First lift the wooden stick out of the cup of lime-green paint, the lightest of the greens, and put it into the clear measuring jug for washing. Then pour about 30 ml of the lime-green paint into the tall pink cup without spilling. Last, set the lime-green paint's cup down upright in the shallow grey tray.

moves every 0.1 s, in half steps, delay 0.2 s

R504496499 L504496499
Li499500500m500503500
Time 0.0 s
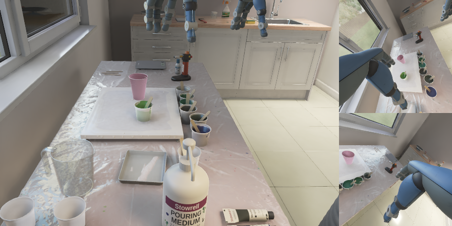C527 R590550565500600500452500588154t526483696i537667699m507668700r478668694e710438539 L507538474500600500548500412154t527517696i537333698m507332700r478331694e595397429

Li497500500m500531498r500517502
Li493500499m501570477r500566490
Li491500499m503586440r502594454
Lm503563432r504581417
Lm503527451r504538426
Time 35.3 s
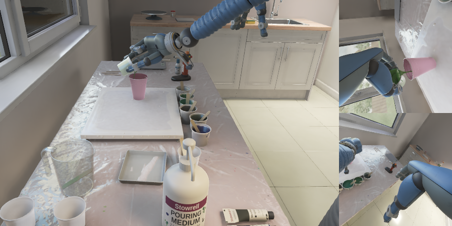C527 R590550565500600500452500588154t526483696i537667699m507668700r478668694e710437538 L457595559415546476527500404059t526471698i542386700m511385699r481431590e596496492

hold
hold
hold
hold
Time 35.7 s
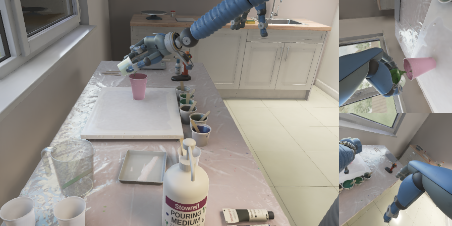C527 R590550565500600500452500588154t526483696i537667699m507668700r478668694e710437538 L457595559415546476527500404059t526471698i542386700m511385699r481431590e596496492

hold
hold
hold
hold
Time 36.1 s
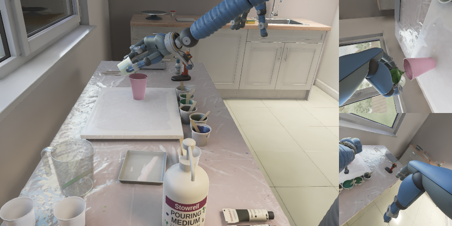C527 R590550565500600500452500588154t526483696i537667699m507668700r478668694e710437538 L457595559415546476527500404059t526471698i542386700m511385699r481431590e596496492

hold
hold
hold
hold
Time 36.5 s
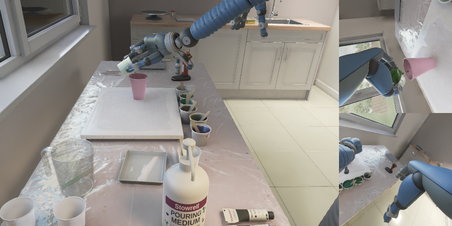C527 R590550565500600500452500588154t526483696i537667699m507668700r478668694e710437538 L457595559415546476527500404059t526471698i542386700m511385699r481431590e596496492

hold
hold
hold
hold
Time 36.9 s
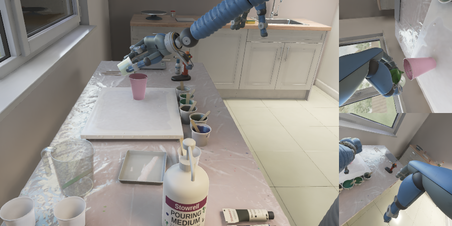C527 R590550565500600500452500588154t526483696i537667699m507668700r478668694e710437538 L457595559415546476527500404059t526471698i542386700m511385699r481431590e596496492

hold
hold
hold
hold
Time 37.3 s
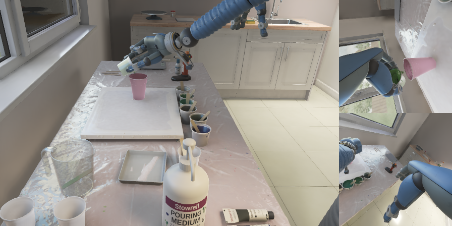C527 R590550565500600500452500588154t526483696i537667699m507668700r478668694e710437538 L457595559415546476527500404059t526471698i542386700m511385699r481431590e596496492

hold
hold
hold
hold
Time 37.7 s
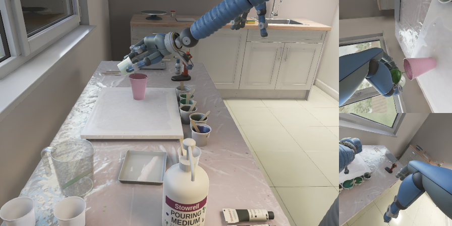C527 R590550565500600500452500588154t526483696i537667699m507668700r478668694e710437538 L457595559415546476527500404059t526471698i542386700m511385699r481431590e596496492

hold
hold
hold
hold
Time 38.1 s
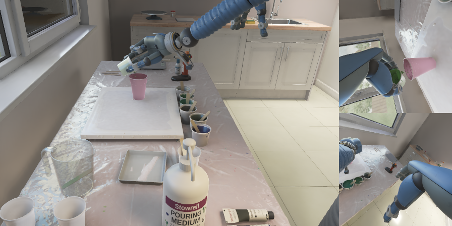C527 R590550565500600500452500588154t526483696i537667699m507668700r478668694e710437538 L457595559415546476527500404059t526471698i542386700m511385699r481431590e596496492

hold
L505492491502500499500
L502490490502500493500
L500488487503500487500
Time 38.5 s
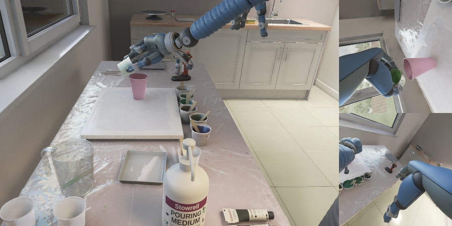C527 R590550565500600500452500588154t526483696i537667699m507668700r478668694e710437538 L457595559415546476527500404059t526471698i542386700m511385699r481431590e596496492

L496484485506500479500
L494480484510500471500
L491478484512498464500
L491476484512498461500
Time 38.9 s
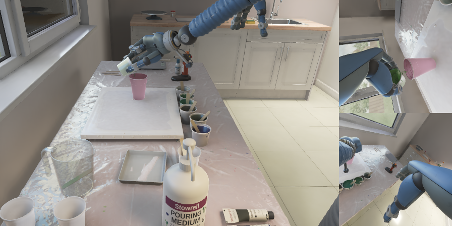C527 R590550565500600500452500588154t526483696i537667699m507668700r478668694e710437538 L457595559418552477527500404059t526471698i542386700m511385699r481431590e591491490

L491476486512500458500
L494474487512500458500
L493472488513502460500
L494470490512500461500
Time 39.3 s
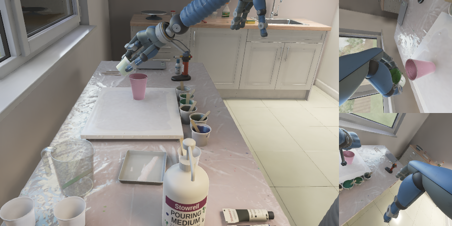C527 R590550565500600500452500588154t526483696i537667699m507668700r478668694e710437538 L455594558431569480527499404059t526471698i542386700m511385699r481431590e582482484

L497470490511500467500
L499472490511500470500
L502480490509500477500
L501484492507500484500
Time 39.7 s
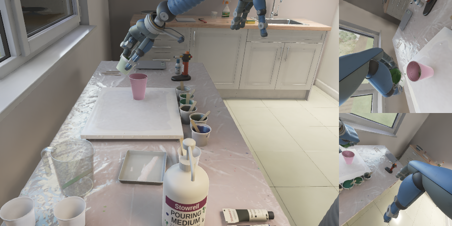C527 R590550565500600500452500588154t526483696i537667699m507668700r478668694e710437538 L455591558447583485527499404059t526471698i542386700m511385699r481431590e575481479

L501490492
hold
hold
hold
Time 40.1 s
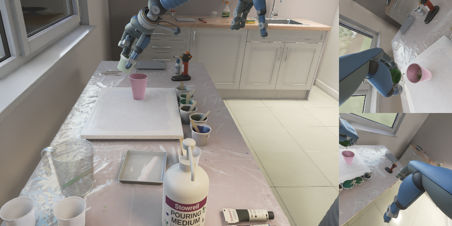C527 R590550565500600500452500588154t526483696i537667699m507668700r478668694e710437538 L455590558455588487527500404059t526471698i542386700m511385699r481431590e572482476

hold
hold
hold
hold
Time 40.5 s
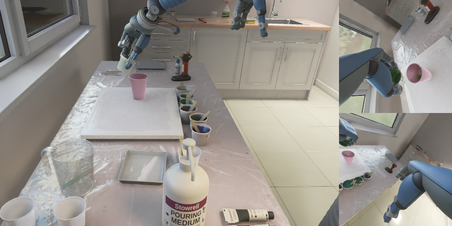C527 R590550565500600500452500588154t526483696i537667699m507668700r478668694e710437538 L455590558455588487527500404059t526471698i542386700m511385699r481431590e571482476

hold
L505492496
hold
hold
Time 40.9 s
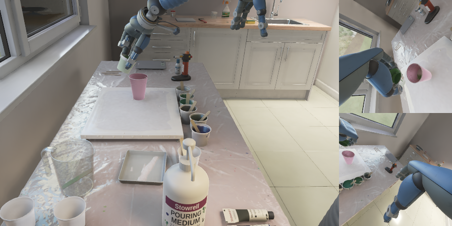C527 R590550565500600500452500588154t526483696i537667699m507668700r478668694e710437538 L455590558455588488527500404059t526471698i542386700m511385699r481431590e571482476

hold
hold
L504494483502500499500
L504494473503500495500
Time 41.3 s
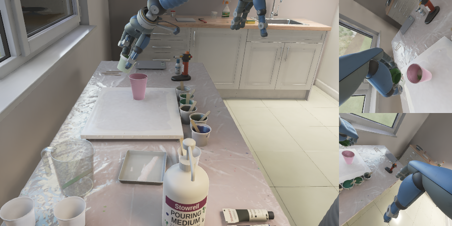C527 R590550565500600500452500588154t526483696i537667699m507668700r478668694e710437538 L455590558455588487527500404059t526471698i542386700m511385699r481431590e572482476

L503496453504500489500
L504496436504500483500
L505500412506500476500e451488455
L508502397508500472500t501488499i499507499m500506499
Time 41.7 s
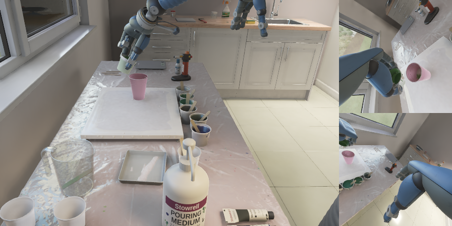C527 R590550565500600500452500588154t526483696i537667699m507668700r478668694e710437538 L455590554458590488527500404059t526471698i542386700m511385699r481431590e569478474

L511504379510500471500
L516504369510500471500
L522504364508500475500e442462421
L529504363506500479500e450462425
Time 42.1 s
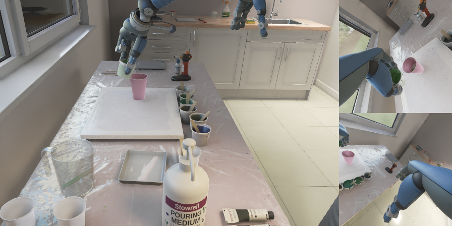C527 R590550565500600500452500588154t526483696i537667699m507668700r478668694e710437539 L456592540469595492526500403059t526471698i542386700m511385700r481431590e560467462

L532504364503500485500e457462424
L535504364501500486500e460464421
L535504364500500487500e462470420
L536504363500500487500e464474420
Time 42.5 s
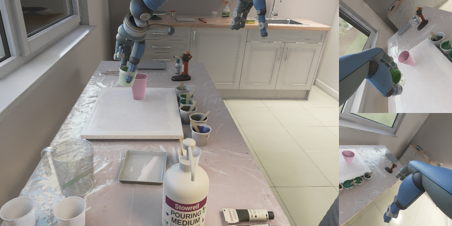C527 R590550565500600500452500588154t526483696i537667699m507668700r478668694e710437539 L461593520478598496526502403059t526471698i542387700m511385700r481431590e551455446

L533506362501500489500e468480422
L535506361501500489500
L533506362503502487500
L533506362501502489500
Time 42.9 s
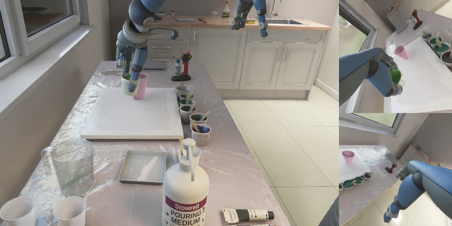C527 R590550565500600500452500588154t526483696i537667699m507668700r478668694e710437539 L466595499483599497525501403059t526471698i542387700m511385700r481431590e545448428

L533506362500500487500e482496435
L536506363500500487500e487496441
L536506363500500487500e490498448
L536506363501500489500e490500448
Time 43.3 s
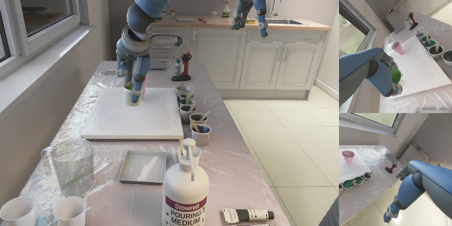C527 R590550565500600500452500588154t526483696i537667699m507668700r478668694e711438539 L472596479488599499525502403059t526471698i542387700m511385700r481431590e542444410

L533506362499500490500
L533510362499500490500
L532522366498500488500
L531540375498502488500e483534464
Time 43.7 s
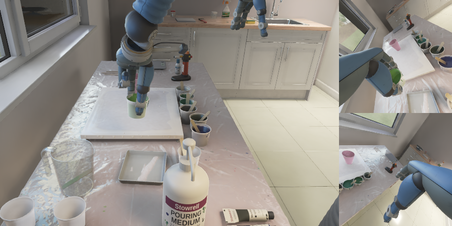C527 R590550565500600500452500588154t526483696i537667699m507668700r478668694e711438539 L477598458493600501524502403059t526471698i542387700m511385700r481431590e541441396

L526566394e474558472
L520590418499500493500e465584477
L513604447
L508606469497498497500
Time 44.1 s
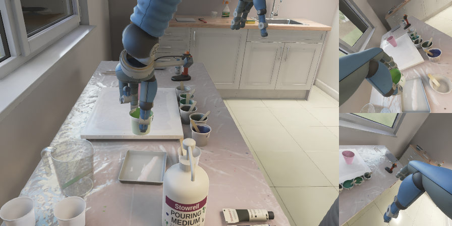C527 R590550565500600500452500588154t526483696i537667699m507668700r478668694e710438539 L482605440498600501523502403059t526471698i542387700m511385700r481431590e538447387

L506592485
L505574493
R506496500 L505552496
L503534497
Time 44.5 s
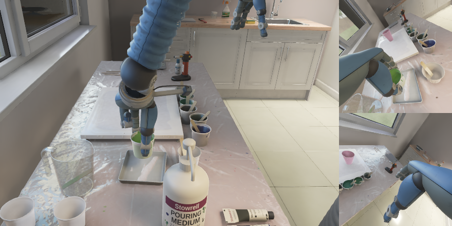C527 R590550565500600500452500588154t526483696i537667699m507668700r478668694e710438539 L483622435501600500524500403059t526471698i542387700m511385700r481431590e533461384

L503516497
hold
hold
R503498497
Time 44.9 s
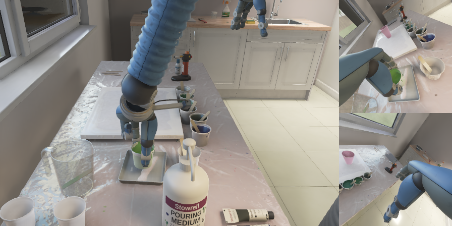C527 R590550565500600500452500588154t526483696i537667699m507668700r478668694e711438539 L483629434500600500524500403059t526471698i542387700m511385700r481431590e532466382

hold
hold
hold
R504496499
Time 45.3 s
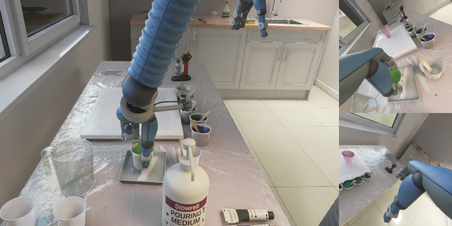C527 R590550565500600500452500588154t526483696i537667699m507668700r478668694e710438539 L483629434500600500524500403059t526471698i542387700m511385700r481431590e532466381

hold
hold
L503500500
L503504500500502500500
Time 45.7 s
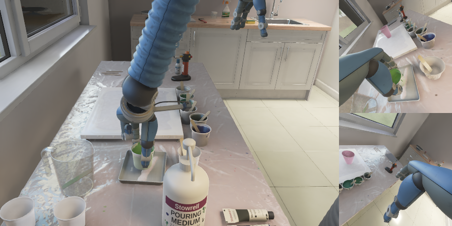C527 R590550565500600500452500588154t526483696i537667699m507668700r478668694e711438539 L483629435500600500524500403059t526471698i542387700m511385700r481431590e532466381

L503508500
L503510497e494526521
L503510497e494526518
L503510497e494526515
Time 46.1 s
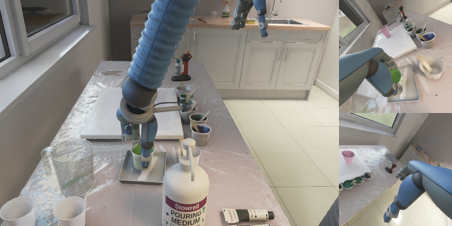C527 R590550565500600500452500588154t526483696i537667699m507668700r478668694e711438539 L483630435500600500523500403059t526471698i542387700m511385700r481431590e532468382

L504510499e495526512
L503510497e493530511
L503510497e495528512
L503510497e495528512
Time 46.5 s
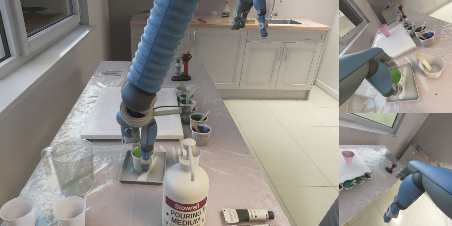C527 R590550565500600500452500588154t526483696i537667699m507668700r478668694e711438539 L483633435500600500523500403059t526471698i542387700m511385700r481431590e531470383

L504508499e496524514
L504494499e497512513
hold
hold
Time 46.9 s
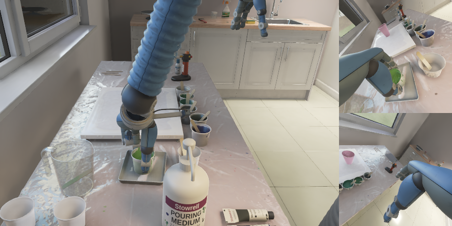C527 R590550565500600500452500588154t526483696i537667699m507668700r478668694e710438539 L483634435500600500523500403059t526471698i542387700m511386700r481431590e531471383

hold
hold
hold
hold
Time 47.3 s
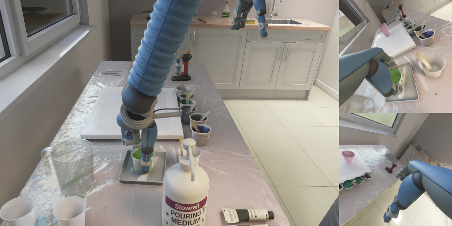C527 R590550565500600500452500588154t526483696i537667699m507668700r478668694e710438539 L483634435500600500523500403059t526471698i542387700m511386700r481431590e531471382

hold
hold
hold
hold
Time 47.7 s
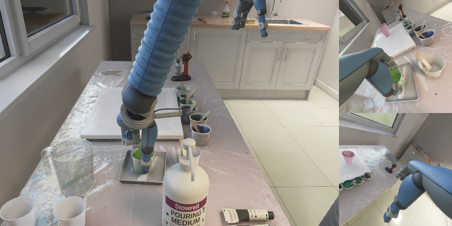C527 R590550565500600500452500588154t526483696i537667699m507668700r478668694e711438539 L483634435500600500523500403059t526471698i542387700m511386700r481431590e531471382

hold
Lt501493499i500503499m500503499
Lt500499500i500501500m500501500
Lt500501500i500499500m500499500
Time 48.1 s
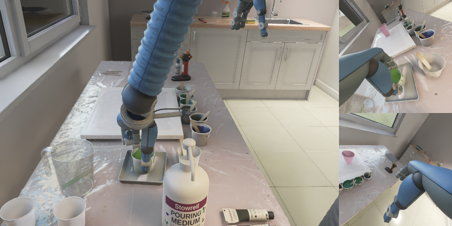C527 R590550565500600500452500588154t526483696i537667699m507668700r478668694e711438539 L483634435500600500523500403059t526471698i542387700m511386700r481431590e531471382

Lt500503500i500497500m500497500
Lt500503500i500496500m500496500
Lt500506500i500490500m500491500r500501503
Lt500513500i500483500m500484500r500502508
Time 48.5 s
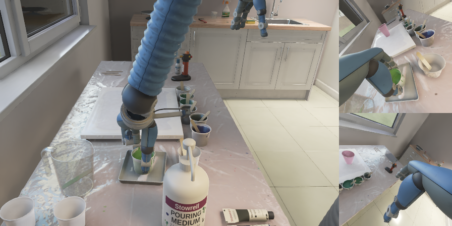C527 R590550565500600500452500588154t526483696i537667699m507668700r478668694e711438539 L483634435500600500523500403064t526474698i542384700m511383700r481431590e531471382

L502494499t501516500i500480500m500480500r501502508
Lt501510500r501501509
Lm500493500r501501508
Lr500502507
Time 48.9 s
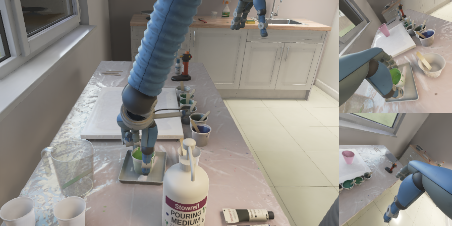C527 R590550565500600500452500588154t526483696i537667699m507668700r478668694e711438539 L483634435500600500523500403097t526488698i542365700m511365700r481434598e531471382

Lr500501505
hold
Lr500500501
hold
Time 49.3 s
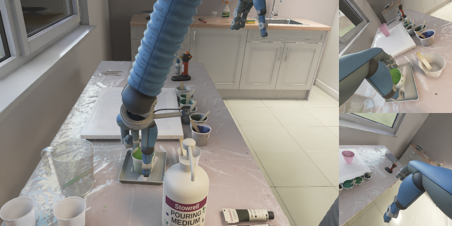C527 R590550565500600500452500588154t526483696i537667699m507668700r478668694e711438539 L483634435500600500523500403102t527489698i542361700m511361700r482435606e531471382

hold
hold
hold
L503490497
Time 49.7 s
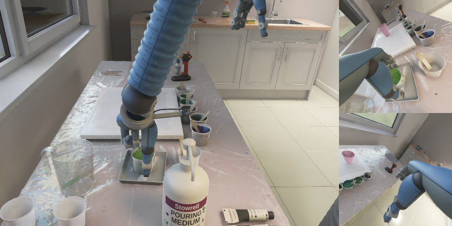C527 R590550565500600500452500588154t526483696i537667699m507668700r478668694e711438539 L483634435500600500523500403102t527489698i542361700m511361700r482435606e531471382

L503482497
L503466497
L504448499
L504426499
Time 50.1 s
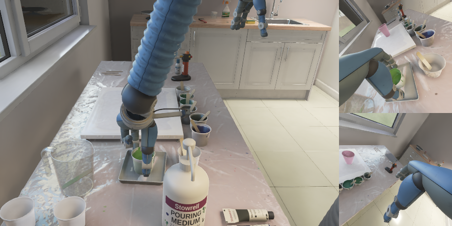C527 R590550565500600500452500588154t526483696i537667699m507668700r478668694e711438539 L483633435500600500523500403102t527489698i542361700m511361700r482435606e532469382

L503406500e516432528
L503390500e521420537
L502382499e526412546
L503384497e527416551
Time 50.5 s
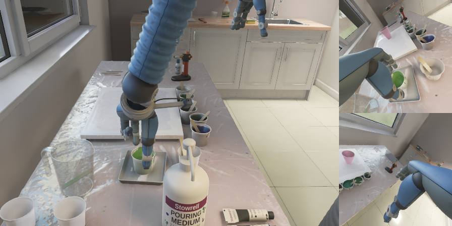C527 R590550565500600500452501588154t526483696i537667699m507668700r478668694e711438539 L483623435499600501524501403102t527489698i542361700m511361700r482435606e534458381

L503396497e526428549
L503416497e521446547
L503436497e515464542
L503456497e508482538
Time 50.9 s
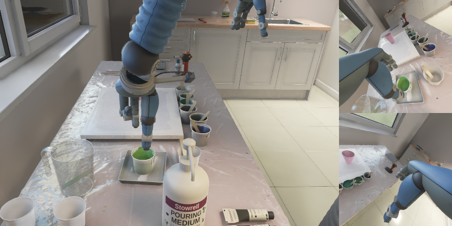C527 R590550565500600500452501588154t526483696i537667699m507668700r478668694e710438539 L483604435499600501524501403102t527489698i542361700m511361700r482435606e539444384

Le502496530
hold
hold
hold
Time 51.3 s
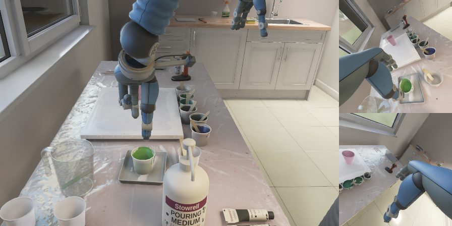C527 R590550565500600500452500588154t526483696i537667699m507668700r478668694e710438539 L483599435500600501523501403102t527489698i542361700m511361700r482435606e541440387

hold
hold
hold
hold
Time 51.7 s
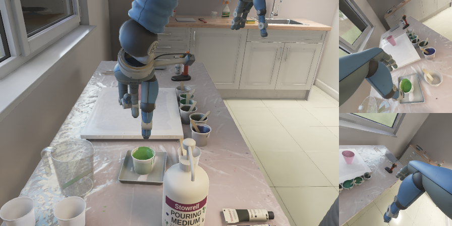C527 R590550565500600500452500588154t526483696i537667699m507668700r478668694e710438539 L483599435500600500523500403102t527489698i542361700m511361700r482435606e541440388

hold
hold
hold
hold
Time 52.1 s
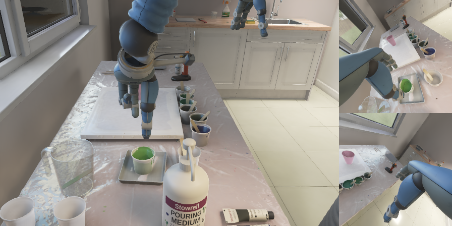C527 R590550565500600500452500588154t526483696i537667699m507668700r478668694e710438539 L483599435500600500523500403102t527489698i542361700m511361700r482435606e541440388

hold
hold
hold
hold
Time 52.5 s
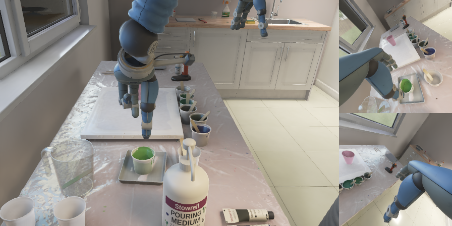C527 R590550565500600500452500588154t526483696i537667699m507668700r478668694e710438539 L483599435500600500523500403102t527489698i542361700m511361700r482435606e541440388

hold
hold
hold
hold
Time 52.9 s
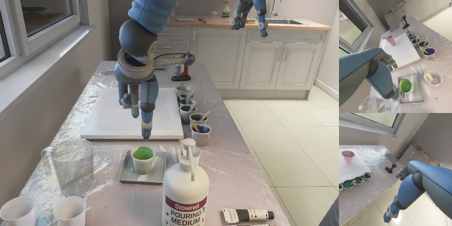C527 R590550565500600500452500588154t526483696i537667699m507668700r478668694e710438539 L483599435500600500523500403102t527489698i542361700m511361700r482435606e541440388

done
